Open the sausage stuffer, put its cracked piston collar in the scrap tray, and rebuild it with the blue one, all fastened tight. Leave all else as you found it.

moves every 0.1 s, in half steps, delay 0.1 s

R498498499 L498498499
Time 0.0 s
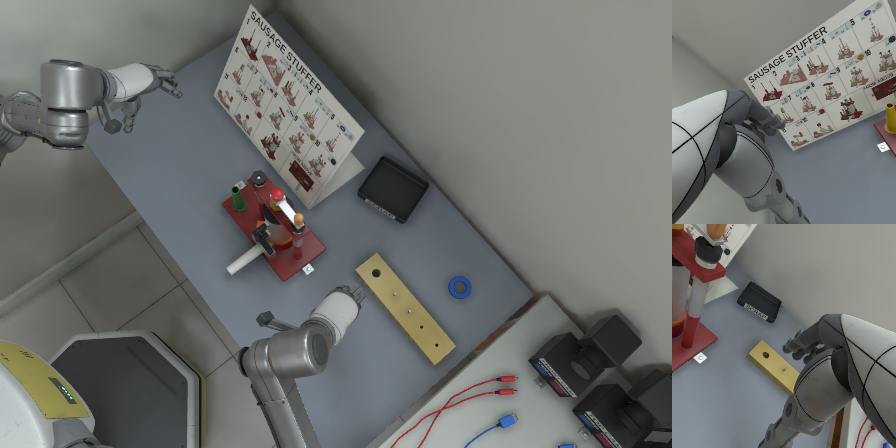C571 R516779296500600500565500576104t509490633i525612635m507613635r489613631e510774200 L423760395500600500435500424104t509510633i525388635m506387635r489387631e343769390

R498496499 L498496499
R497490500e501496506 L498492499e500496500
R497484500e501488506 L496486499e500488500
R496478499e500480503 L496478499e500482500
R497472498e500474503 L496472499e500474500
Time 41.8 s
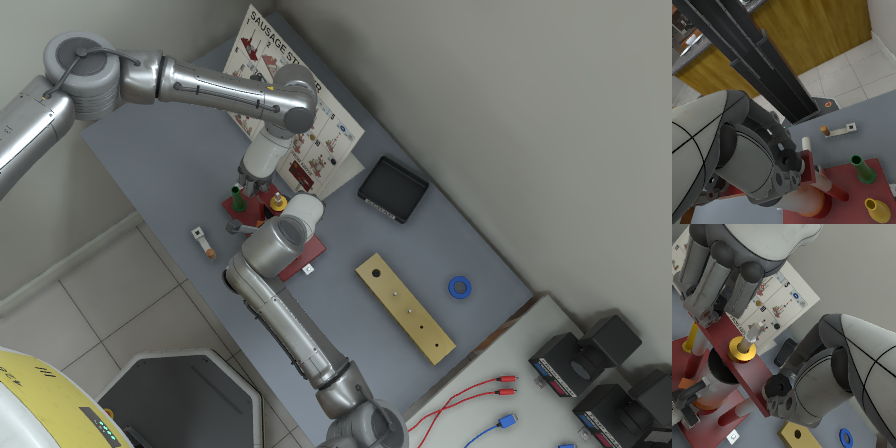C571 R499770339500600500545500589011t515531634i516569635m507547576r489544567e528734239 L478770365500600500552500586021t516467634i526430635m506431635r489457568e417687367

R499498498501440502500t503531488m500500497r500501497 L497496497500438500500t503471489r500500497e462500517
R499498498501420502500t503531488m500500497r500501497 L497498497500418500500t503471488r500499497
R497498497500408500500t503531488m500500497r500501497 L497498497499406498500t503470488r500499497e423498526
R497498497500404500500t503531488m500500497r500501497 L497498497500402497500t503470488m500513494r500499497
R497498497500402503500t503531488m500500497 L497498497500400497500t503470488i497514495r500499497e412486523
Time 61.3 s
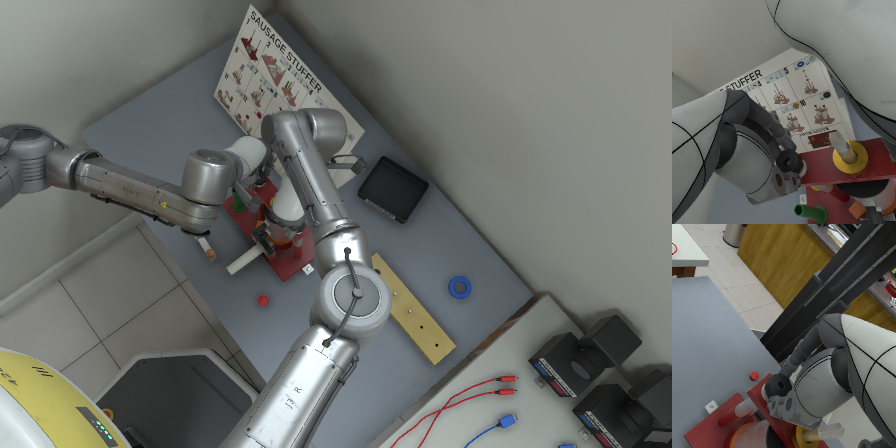C571 R498770340500600499453500412012t515531634i516570635m508548568r489547560e518693283 L477770365500600500452500412021t515469634i526431635m507432634r489453560e378732353

Rt500519494 Lt502479493
Rt500519494 L503498497t502479493
Rt500512497i502487496 Lt501487497i499506499m500503499
R505498496503498500500t500502500i500498500 L505496496501496502500t500498500i500501500m500501500
R505498496502504499500t500499500i500501500 L507496496501500502500t500501500i500499500m500499500
R505498496502524499500 L506498495501522502500
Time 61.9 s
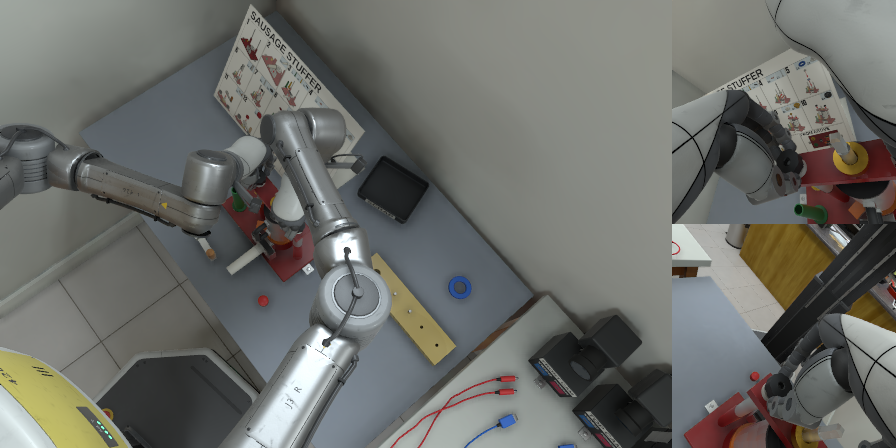C571 R499770340500600500454500411013t515531634i516572635m508548568r489547560e518693283 L478769365500600500454500411023t515470634i526430636m507432635r489453560e378732353

R502498496500550500500t500499500i501500500 L505498496500548500500t500500499i500498500m500499500
R500498497501576502500t500499500 L502498496500576500500m500499500e446448541
R500498497501594502500t499496500i500502500e563512441 L500498497500594500500t500502500i500496500m500496500
R500498497503606500500t499495500i499504499m500499505r500498504 L499498498500604500500t499505500i500494500m500492500r500502504
R497498497501610502500i499505499m499499506r500499505e576514414 L499498498499608498500m500493500r500501505
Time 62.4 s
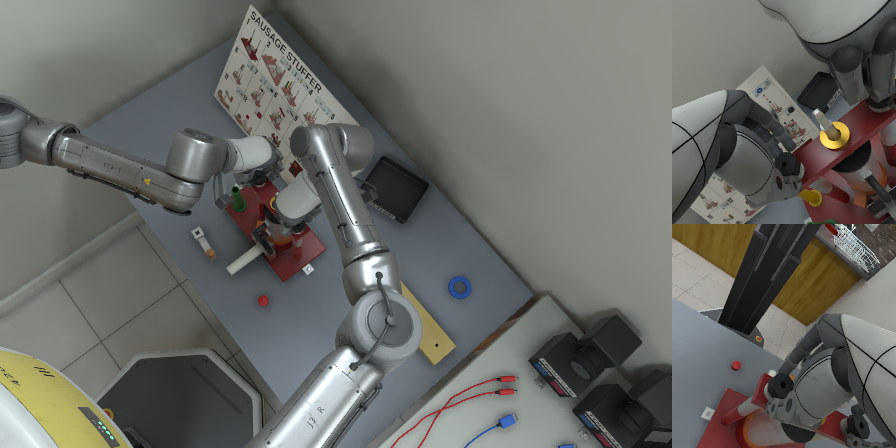C571 R500769339501600499412501452018t515528634i517575636m508548568r489547560e528695275 L479770364499600501412499453030t515474634i526427635m507428635r489453560e369722361

R497498497503610503500m499500506r500499506 L497498500497606500500t499504500i499497500r500501506
R500496497503606503500t500499500i500501500m499500507r500499506 L497496500497600500500t500501500r500501506
R499498496503600503500t500499500i500499501m500500506r500499505e553498421 L498494501497596500500t500499500r500501505
R498498494503596503500m500499504r500498504 L500494500497592500500r500502504
R496496495504594502500m500500502e527526430 L500494500497594500500
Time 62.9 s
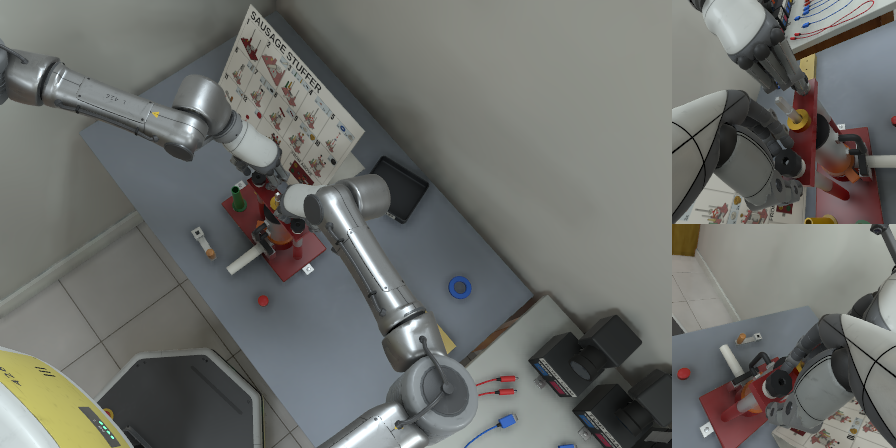C571 R500770340502600498409503542023t514524634i516579635m507547579r489544569e545696253 L478770365499600501410499543038t514477634i525423635m507422635r489456569e371695374

R492496497505594503500e499590422 L500494494497596500500
R492496497505600503500e475624427 L502494493497600500500r500500501
R495496497504608502500e453628445 L499496493498606501500
R496496498504612502500 L500496494500610503500
R496496498506612500500 L500496494500612503500
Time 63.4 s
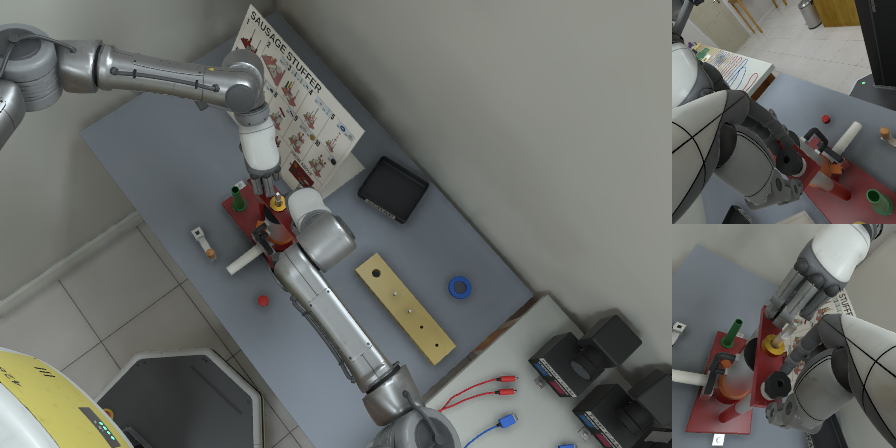C571 R500770339501600498478502597022t514524634i516578636m507547580r489543571e544716236 L478770365502600501478500598038t514476634i525423635m507423635r489457571e392693373

R496496498504610499500t501503500i500495499 L499498496501610504500t500497500i500503500m500502500
R494496500503606500500t501506500i500493499 L499498496501606504500t501494500i500505500m500506500
R494496500502594499500t501504500i500494500e420548547 L499496496501594504500t501491500m500509500e584492466
R493496498502574499500t501504500i500496500 L499496496500572503500t501496500i500505500m500504500
R494496500502540499500t500499500i500496500 L497496497501538502500t501497500i500501500m500504500
